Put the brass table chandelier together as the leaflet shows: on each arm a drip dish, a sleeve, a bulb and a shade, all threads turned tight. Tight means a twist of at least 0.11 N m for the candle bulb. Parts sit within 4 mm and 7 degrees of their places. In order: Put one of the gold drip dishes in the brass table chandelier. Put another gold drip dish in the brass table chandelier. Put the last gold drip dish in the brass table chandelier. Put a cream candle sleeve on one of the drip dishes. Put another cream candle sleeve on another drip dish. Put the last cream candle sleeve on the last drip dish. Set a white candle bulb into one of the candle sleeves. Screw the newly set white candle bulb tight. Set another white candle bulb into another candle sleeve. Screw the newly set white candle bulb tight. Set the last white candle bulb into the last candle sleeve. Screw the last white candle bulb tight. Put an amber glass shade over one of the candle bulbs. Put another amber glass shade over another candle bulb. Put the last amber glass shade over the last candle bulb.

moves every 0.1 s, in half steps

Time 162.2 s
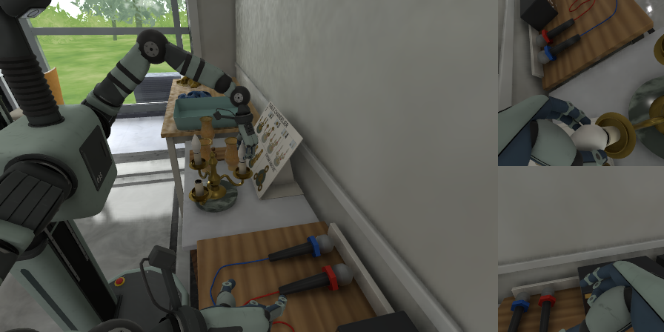C533 R505589301525557579595500470047t512499604i512579605m505537562r491534555e406584258 L496610444479593529441464572033t514485605i520439605m505440605r491464547e430523445

L497478503t499500500i500499500m500498500
L496456502t499501500i500498500m500498500
L498442501t500505500i500495500m500495500r500500501
L498438501t499505500i500494500m500494500r500501504
L498430501t499503500r500502506
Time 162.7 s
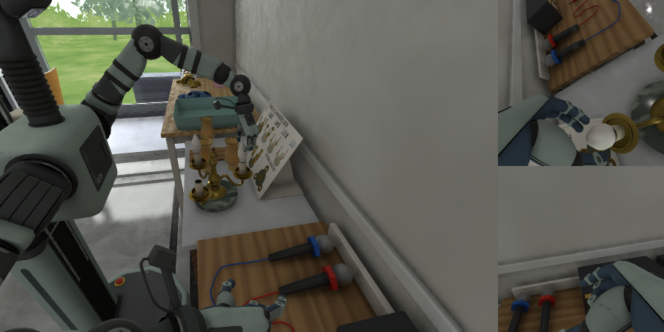C533 R505589301525557579595500470047t512499604i512579605m505537562r491534555e406585258 L496601444478593529441464572039t514487605i520436605m505436606r491464547e427519445

L498424501r501502506
L496434502r500501505
L496448502r500500503
L496472502r500500502
hold
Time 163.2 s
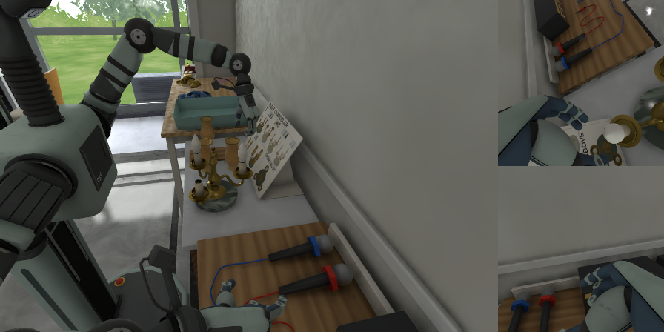C533 R505589301525557579595500470047t512499604i512579605m505537562r491534555e406584258 L496585444478593529441464572045t513489605i520432605m505432606r491466555e422516446

hold
hold
hold
B498497504
B494489517
B489478535
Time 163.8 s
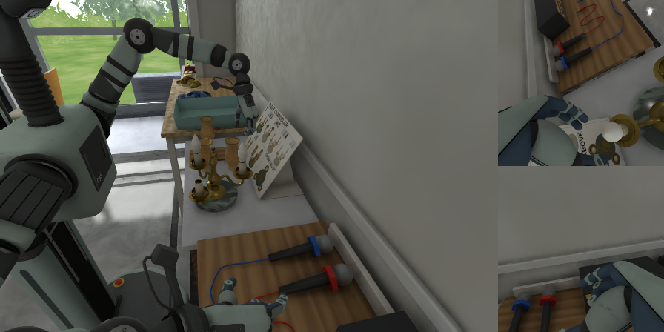C533 R506589302523557579596500472047t512499604i512579605m505537562r491534555e408585257 L494586445477593528440464571045t513489605i520432605m505432606r492466555e421516445

B484466552
B480459562
B479456566
L499498498 B480458564
B482463557
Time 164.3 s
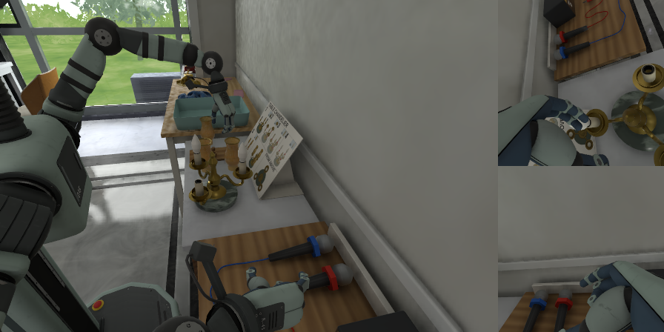C533 R515589309506556582600500493047t512499604i512579605m505537562r491534555e429585246 L473585447472593523426464557045t513489605i520432605m505432606r492466555e402516432

B486472544
B492483526
hold
hold
hold
